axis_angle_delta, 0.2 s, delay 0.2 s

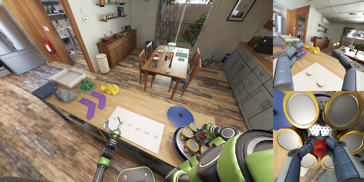R 271 -469 1161, 0 0 -100, -100 -3 0, 0, tips 0 -8 143, 12 2 144, -12 0 144. L 499 143 1113, 98 15 16, 13 -99 11, 76, tips 0 47 145, 12 -46 147, -12 -47 147. Base. Camera 114 -13 1834, 70 -8 -71, -11 -99 0

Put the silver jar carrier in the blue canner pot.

right position: 0.3 -0.5 -1.7; rotation: 0.02 0.00 1.00 5.5; thumb: 0.0 2.1 -1.3; index: 0.0 -1.5 -0.8; middle: 0.0 -1.7 -1.0
left position: -0.1 0.1 0.0; rotation: -0.97 -0.26 -0.01 0.1; gripper: 7.7; thumb: 0.0 0.0 0.0; index: 0.0 0.0 0.0; middle: 0.0 0.0 0.0
base: 0.0 0.0 0.0
